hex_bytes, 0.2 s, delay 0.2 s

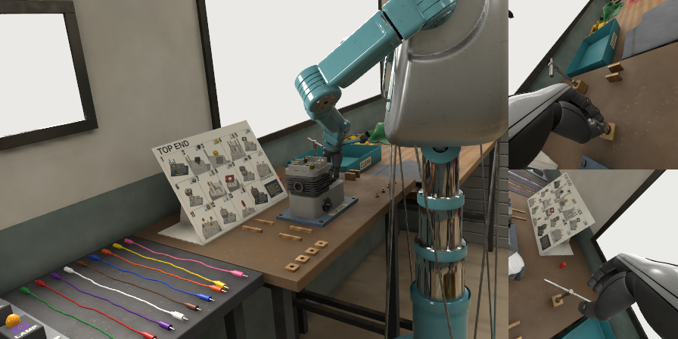R 241 224 1607, 0 100 0, -100 0 5, 29, tips 15 25 124, 21 69 125, 4 69 126. L 228 445 1430, 0 100 0, 12 0 -99, 2, tips 16 -38 124, 24 -54 125, 6 -56 125. Base. Camera 498, -3 26 96, 99 10 0

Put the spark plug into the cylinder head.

800800800800800800B218008008008008008008008008007FF7FC664800800800FFB800800800800800800800800800800800800
